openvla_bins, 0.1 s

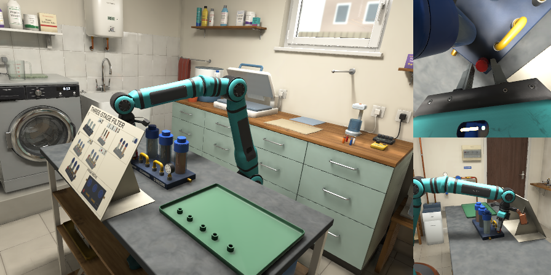R -322 63 1186, 11 91 40, 13 39 -91, 38. Base. Camera 1378, 7 -95 -31

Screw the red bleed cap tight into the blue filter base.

128 128 128 128 128 128 87 128 128 128
